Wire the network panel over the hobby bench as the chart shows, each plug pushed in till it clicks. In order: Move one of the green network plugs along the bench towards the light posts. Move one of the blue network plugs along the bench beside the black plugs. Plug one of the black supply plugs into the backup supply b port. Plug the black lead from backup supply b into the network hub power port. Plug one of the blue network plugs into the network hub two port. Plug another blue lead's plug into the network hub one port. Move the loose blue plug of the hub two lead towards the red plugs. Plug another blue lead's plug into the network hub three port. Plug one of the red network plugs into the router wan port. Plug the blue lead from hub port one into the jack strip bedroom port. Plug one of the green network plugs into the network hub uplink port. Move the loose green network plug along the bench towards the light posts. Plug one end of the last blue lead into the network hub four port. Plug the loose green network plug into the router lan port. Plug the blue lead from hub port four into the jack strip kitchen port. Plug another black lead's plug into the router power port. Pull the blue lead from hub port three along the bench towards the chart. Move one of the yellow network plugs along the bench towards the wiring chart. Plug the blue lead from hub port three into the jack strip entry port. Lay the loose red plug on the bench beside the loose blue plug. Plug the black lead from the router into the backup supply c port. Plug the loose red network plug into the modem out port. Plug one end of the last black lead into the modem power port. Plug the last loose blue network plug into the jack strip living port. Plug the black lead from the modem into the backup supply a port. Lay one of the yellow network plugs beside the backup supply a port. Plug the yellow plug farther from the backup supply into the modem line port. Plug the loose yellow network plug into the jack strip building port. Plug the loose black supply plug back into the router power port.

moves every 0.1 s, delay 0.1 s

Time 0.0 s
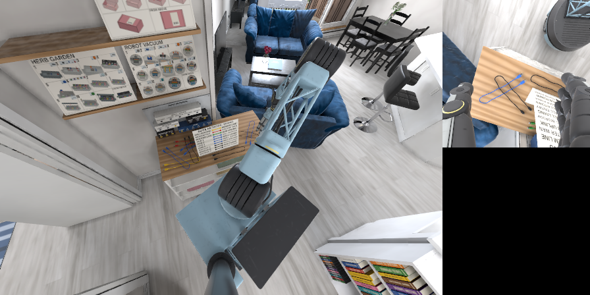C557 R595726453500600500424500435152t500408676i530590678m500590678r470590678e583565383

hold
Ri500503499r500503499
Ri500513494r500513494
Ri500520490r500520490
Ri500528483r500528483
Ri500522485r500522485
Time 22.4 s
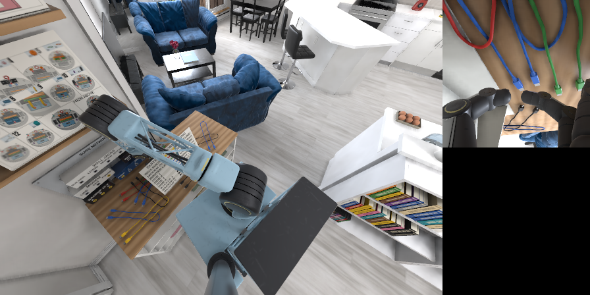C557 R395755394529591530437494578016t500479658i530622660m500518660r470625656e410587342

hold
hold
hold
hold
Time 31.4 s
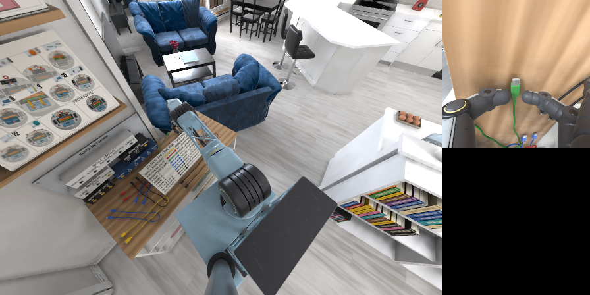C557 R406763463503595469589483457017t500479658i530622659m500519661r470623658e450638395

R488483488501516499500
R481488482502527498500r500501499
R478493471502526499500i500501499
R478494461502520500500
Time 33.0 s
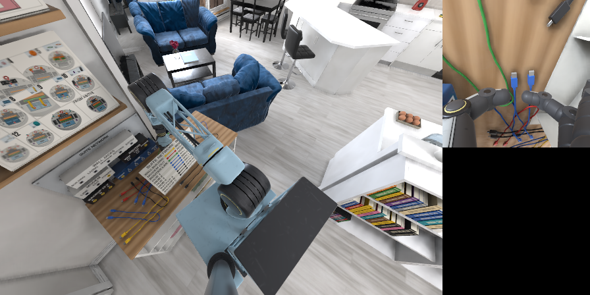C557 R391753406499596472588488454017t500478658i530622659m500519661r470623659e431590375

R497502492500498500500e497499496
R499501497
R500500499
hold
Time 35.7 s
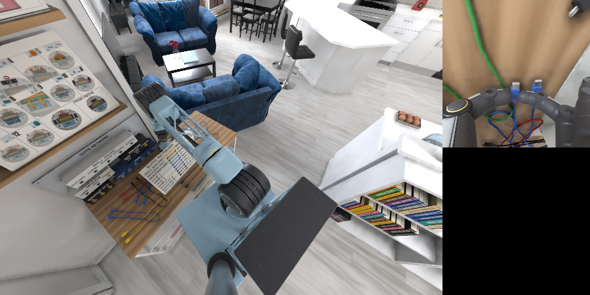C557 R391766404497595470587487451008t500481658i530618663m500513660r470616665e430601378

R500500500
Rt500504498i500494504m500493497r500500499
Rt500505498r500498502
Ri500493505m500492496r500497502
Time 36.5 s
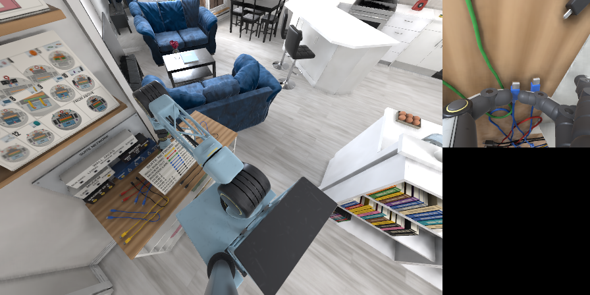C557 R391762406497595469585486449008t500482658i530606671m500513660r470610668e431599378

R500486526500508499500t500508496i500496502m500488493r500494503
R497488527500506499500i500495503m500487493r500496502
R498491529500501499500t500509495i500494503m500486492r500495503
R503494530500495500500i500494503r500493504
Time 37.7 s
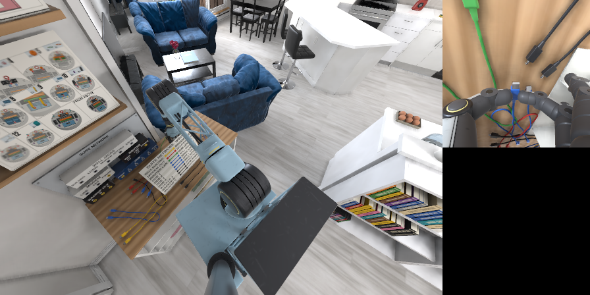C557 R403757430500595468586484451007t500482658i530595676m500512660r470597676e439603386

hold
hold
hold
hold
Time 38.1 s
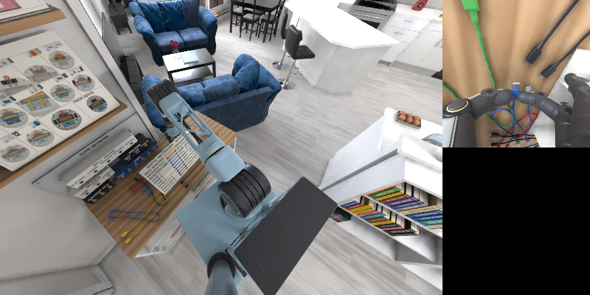C557 R403757430500595468586484451007t500482658i530595676m500512660r470597676e439603386

R497501502500501500500
R495503505500503500500
R494508506500504500500
R494512506500504500500
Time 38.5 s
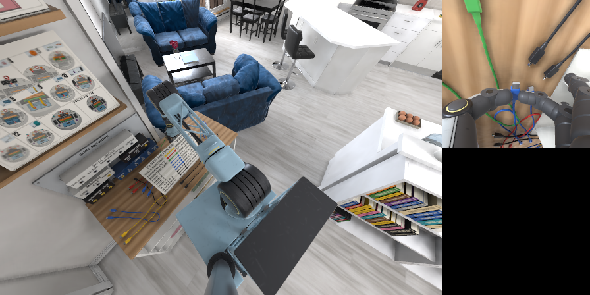C557 R401759431499595468584484448007t500482658i530595676m500512660r470597676e439606387

R496514504500503500500
R498513503
R499511501500501500500
R500507500
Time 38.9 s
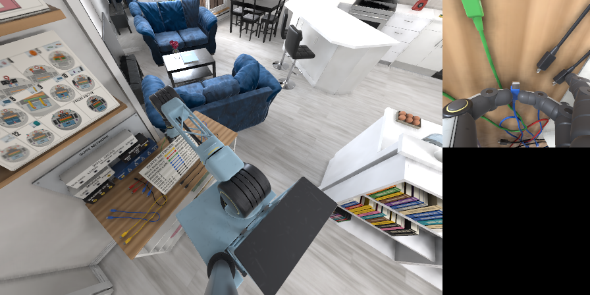C557 R399764433499595468582483446007t500482658i530597675m500512660r470597676e438612387

R501506500
hold
hold
hold
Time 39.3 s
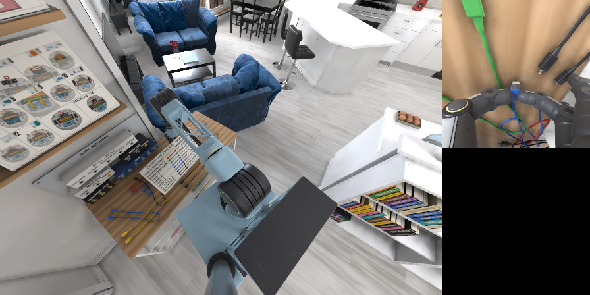C557 R399764433500594467582481446007t500482658i530599674m500512660r470597676e438614387

R500502500500500501500t500505497i500498501m500493496
R499499500500500500500t500499500i500500501m500499500
R497491497i500501500m500501500
R496481496501499502500
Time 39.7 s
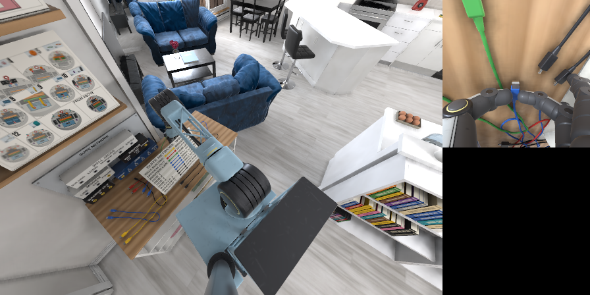C557 R399763432501594467582480446008t500481658i530599675m500512660r470597676e437613386

R502473510502493502500t500498500m500502500
R510471525503486502500t500496500i500510494m500506500r500512494
R514477526503475503500t500497500i500515490r500517490
R515486518502466503500t500499500i500519487r500519487e507493505
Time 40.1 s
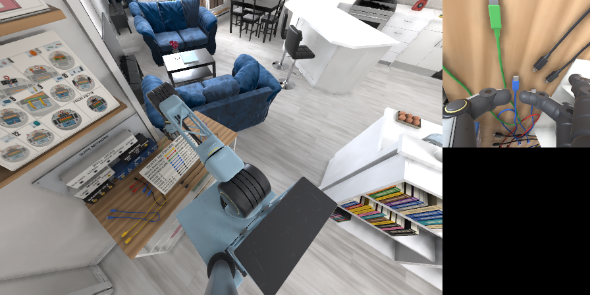C557 R402752439504596471592485464015t500479658i530607670m500517660r470607671e439605387

R513493509501462503500i500515490r500513490e505495503
R512496504500462502500i500510493r500511491e502494500
R510498499500462502500i500506495r500508494
R508499498500462502500
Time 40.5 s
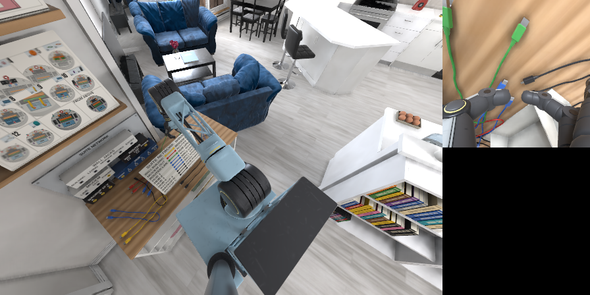C557 R408750442515596478597489520017t500479658i530623659m500519660r470622659e441602387

R505500497499462502500i500502498r500503498
R505501498499461502500
R504502498499461502500
R503502498499462501500
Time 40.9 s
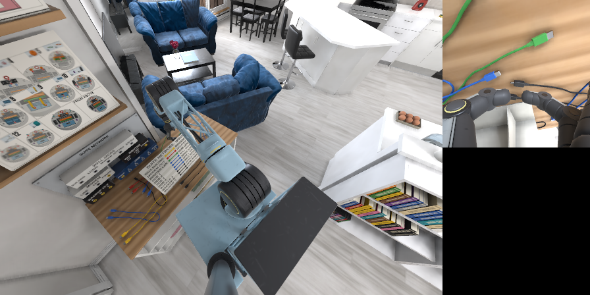C557 R410750442523597488570493572017t500479658i530624657m500519660r470623658e440599386

R502501500499462501500r500502498
R503502501499462501500
R504502501499462501500e505490501
R504502502499462501500
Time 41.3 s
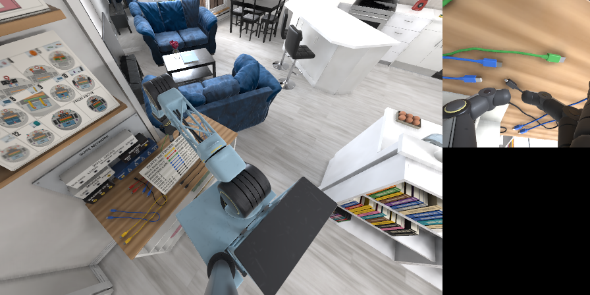C557 R411751442525597500519495598017t500479658i530624657m500519660r470623659e440595385

R504501503499462501500
R504502504498463501500
R504502504498463501500
R506501506498462501500
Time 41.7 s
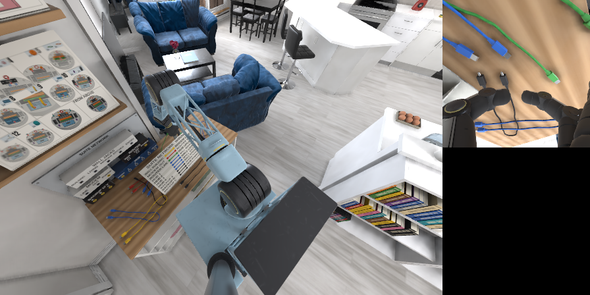C557 R413752444520597511462498592017t500479658i530624657m500519660r470623659e444590387

R505501505498462501500
R506501505498462501500
R504501504498462500500e523494514
R504500505498462500500e525495515
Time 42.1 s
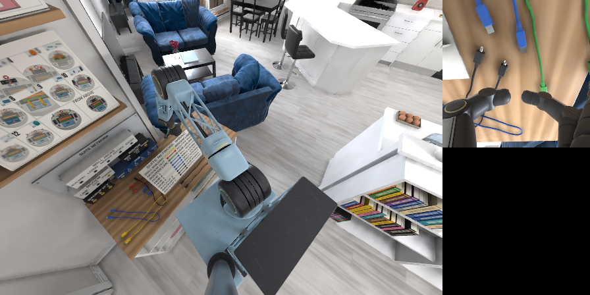C557 R415752446511598517417500556017t500479658i530624657m500519660r470623659e452587392

R503499504498462500500e526496515
R502499503498462500500
R501499501498462499500
R499498501498462499500
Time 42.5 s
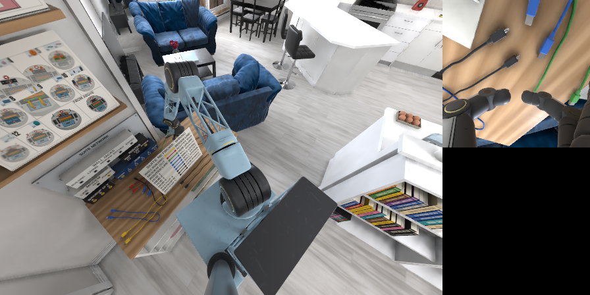C557 R415752447502598518400502501017t500479658i530624657m500519660r470623659e463586398

R495497498499462499500
R492497495500462499500
R487496489501462499500
R481496484501463500500
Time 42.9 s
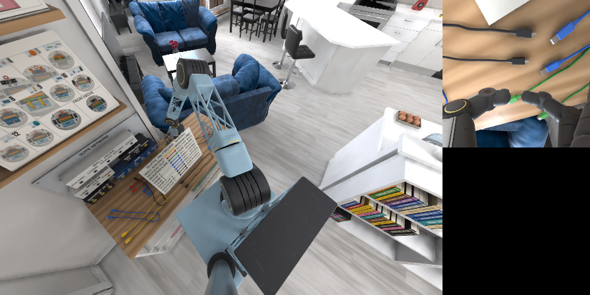C557 R411751445494598517416504445017t500479658i530624657m500519660r470623659e472587402

R474495476501466501500e508501504
R468495469502469503500e498499499
R463496463502475504500e487496493
R461497459502481504500e478495488
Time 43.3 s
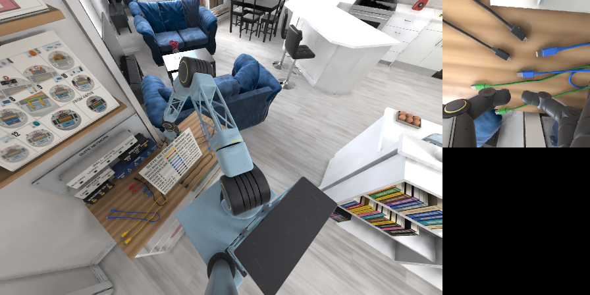C557 R398749432484598514450504414017t500479658i530624657m500519660r470623659e471586402

R461498457502485505500e472493484
R462499456501487505500e468493481
R463500454500489505500e465493478
R465501454500491504500e462493474
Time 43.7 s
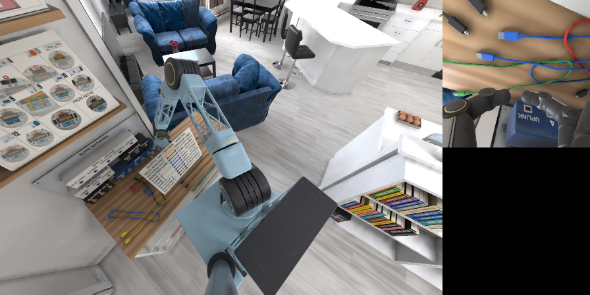C557 R381748413474596512469503405017t500479658i530624657m500519660r470623659e457583394

R467502454500491504500e460492469
R468502455500491504500e458493465
R472502459499493504500e470497474
R476502463499494503500e489506493
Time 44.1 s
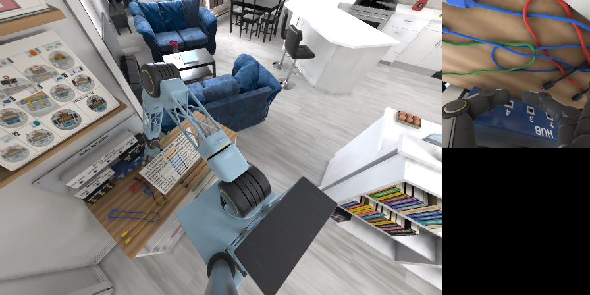C557 R367749394467594508481501402017t500479658i530624657m500519660r470623659e441581381

R478504464499494503500e504515510
R475504459499494503500e504520512
R471504454499494504500
R470504450498494504500
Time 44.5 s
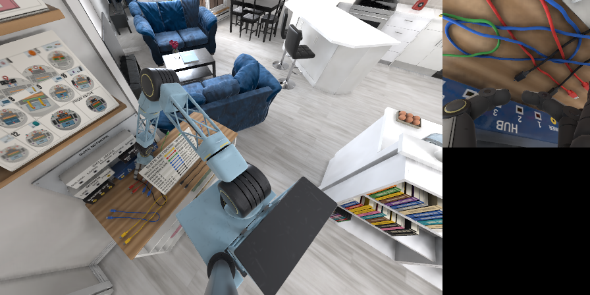C557 R357751378464593504488500401017t500479658i530624657m500519660r470623659e441586383

R472504452498494504500
R476504459498492503500
R482505468498490502500
R489503481499490501500
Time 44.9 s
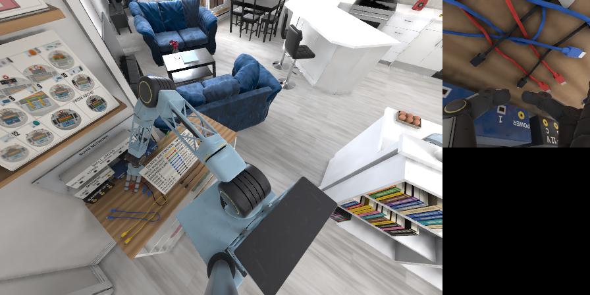C557 R345753358460591497501497400017t500479658i530624657m500519660r470623659e434594379

R495501491500492501500
R498500497
hold
hold
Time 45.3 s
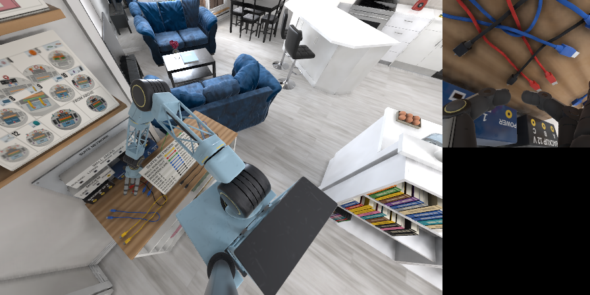C557 R343753355459591494508497400017t500479658i530624657m500519660r470623659e432593377

hold
Re495497494
Re491493488
hold
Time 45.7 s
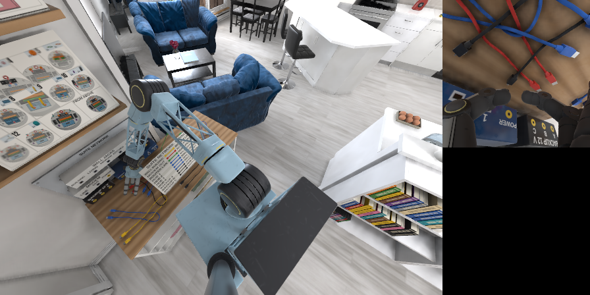C557 R343753355459591494508497400017t500479658i530624657m500519660r470623659e430592374

Re491495488
hold
Re493494489
hold
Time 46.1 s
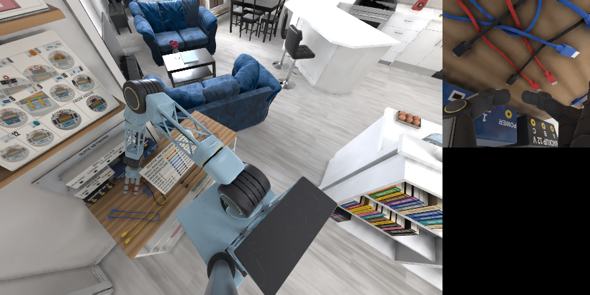C557 R343754355459591494508497400017t500479658i530624657m500519660r470623659e427590371

hold
hold
hold
R499502500499504498500
R498504500499509496500
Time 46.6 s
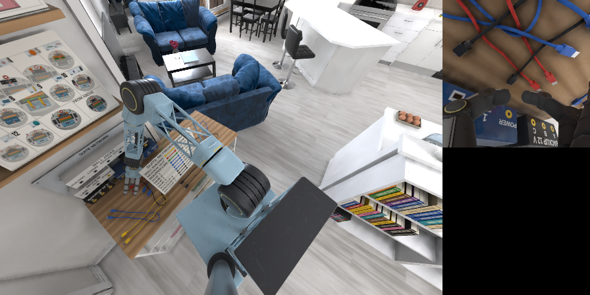C557 R343753355459591494508497400017t500479658i530624657m500519660r470623659e427589370

R497506499499512495500
R498506500499513495500
R498506500498513495500e469495445
R497507500498513494500e468499439
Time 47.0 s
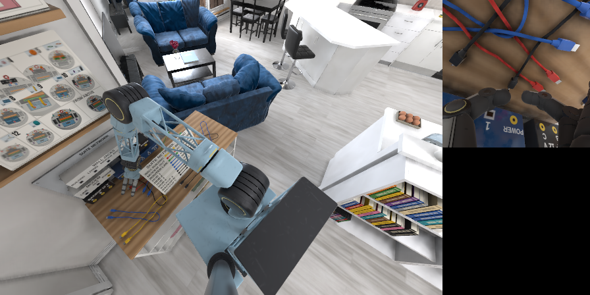C557 R343756355465594498489494401017t500479658i530624657m500519660r470623659e414586350

R496508499498514494500e470505438
R497511501498516494500e472512439
R497512500498514495500e477517447
R498515501498512495500e482521458
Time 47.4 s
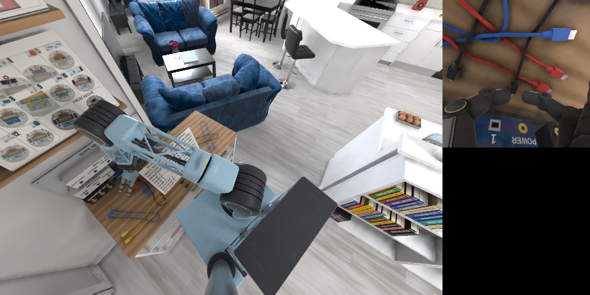C557 R341760356472596500468491406017t500479658i530624657m500519660r470623659e403591327

R499513501499508497500e489517475
R499509500
R500504500
hold
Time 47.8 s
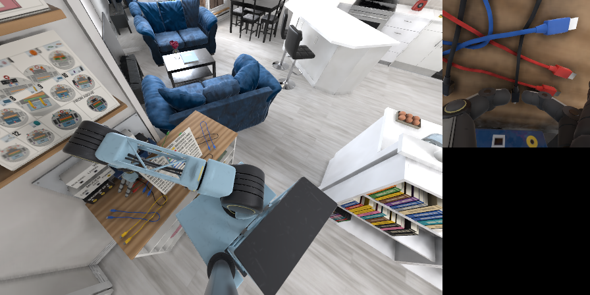C557 R341765356476597501459491409017t500479658i530624657m500519660r470623659e400596320

hold
R499502499
R498503499
hold
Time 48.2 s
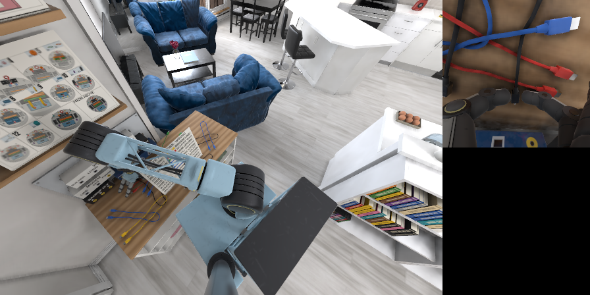C557 R340766356476597501459491409017t500479658i530624657m500519660r470623659e400597320

R500501500
hold
hold
Rt500502500m500498500r500502498
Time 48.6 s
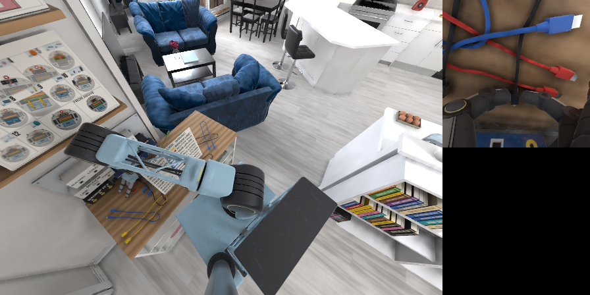C557 R340766355476597501459491409017t500479658i530624657m500519660r470623659e400597320

R500499501t500505500m500495500
Rt500505500m500495500
R500499500t500505500m500494500
Rt500504497i500497502m500490494r500501499
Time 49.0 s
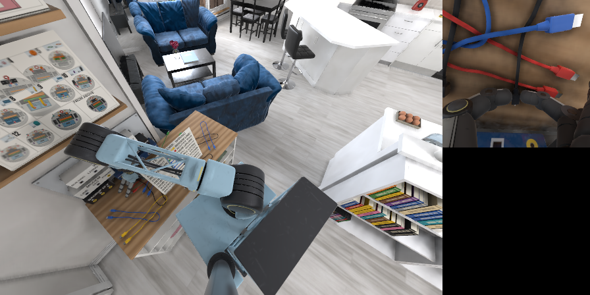C557 R340766356476597501459491409011t500482658i530624657m500516661r470622659e400597320

Rt500510493i500493506m500481487r500497502
R500499500t500515489i500492506m500474481r500494505
R500498500i500492506m500476484r500492506
Rt500516490i500492506m500475485r500494504
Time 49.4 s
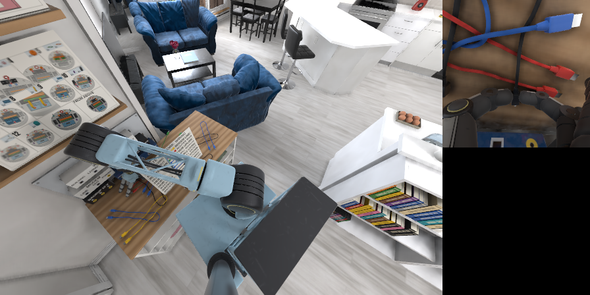C557 R340766355476597501459491409008t500483657i530617663m500514659r470615665e400597320

Ri500492505r500496503
Ri500492505r500499500
Ri500492505r500501499
Ri500492505
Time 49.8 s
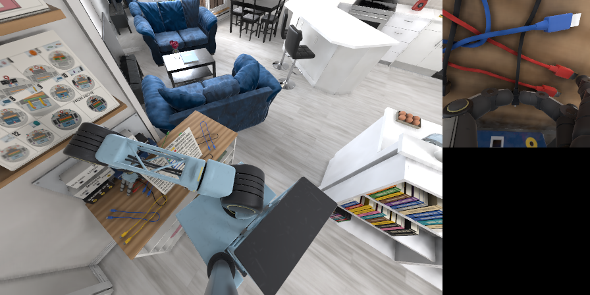C557 R340766355476597501459491409008t500483657i530608669m500514659r470607671e400597320

R500499501i500492505r500495503
R500497501i500492504
R501494501i500491504
R501489500
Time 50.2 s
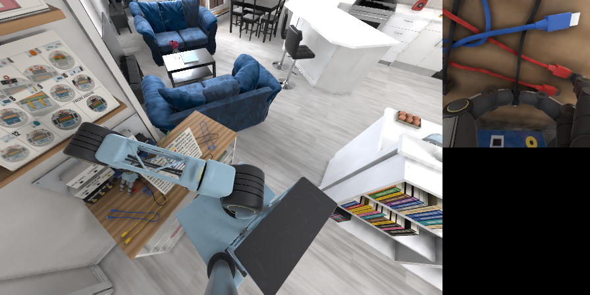C557 R340765356476597501459491409008t500483658i530601673m500514659r470604673e400596319

R500484500
R499481500
R500483500i500498501r500498501
R501490500
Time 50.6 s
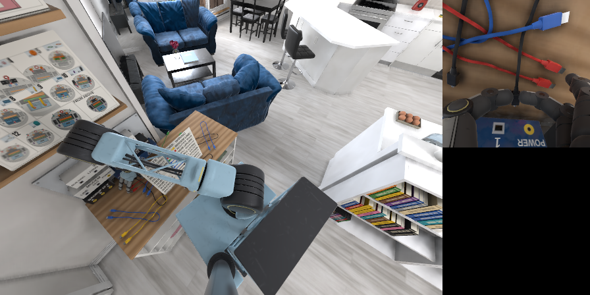C557 R340758356476597501459491409008t500483658i530596675m500514659r470603673e401590317

hold
hold
hold
R500500500
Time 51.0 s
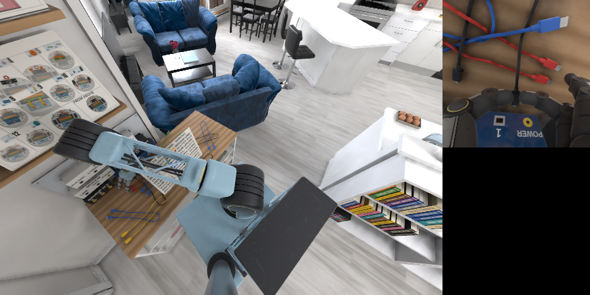C557 R340756356476597501459491409008t500483658i530594676m500514659r470601674e401589317

hold
hold
Ri500501500r500502498
Ri500513493r500512492
Ri500516491r500515490
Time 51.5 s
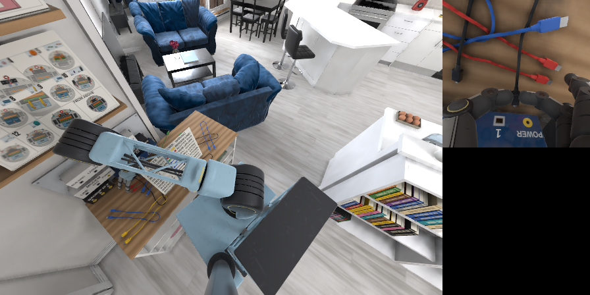C557 R340757356476597501459491409008t500483658i530595676m500514659r470602673e401589316

Ri500516491r500515490
Ri500515490r500514489
Ri500513491r500511490
Ri500511491
